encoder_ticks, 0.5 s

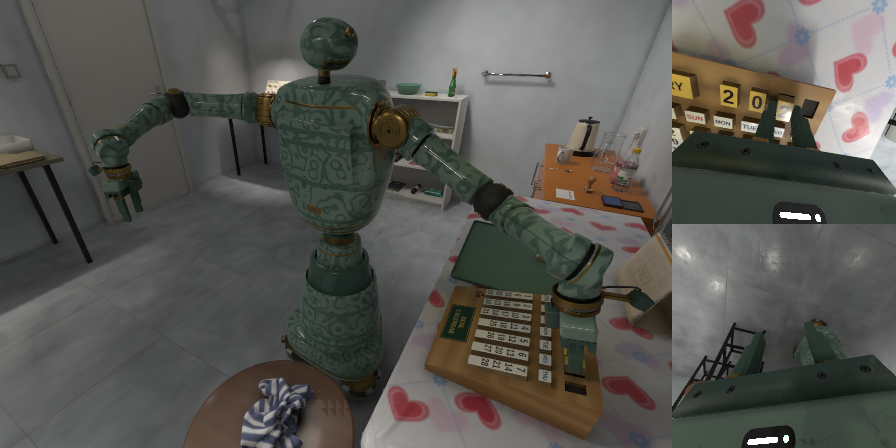R joints 110 58 -116 82 -107 88 -130, 531 -412 924, 0 0 -100, -81 -58 0, 55. L joints 7 60 26 69 77 -113 99, 325 744 864, -2 26 -97, 100 8 0, 21. Torso joints 302. Base. Camera 899 615 1369, -72 -50 -48, -57 82 -1
3302,2704,723,2985,829,3054,572,55,2129,2735,2347,2833,2920,768,3171,21,302,0,0,2048

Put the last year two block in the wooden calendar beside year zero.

3302,2704,723,2985,829,3054,573,56,2139,2730,2333,2812,2902,795,3151,11,302,0,0,2048
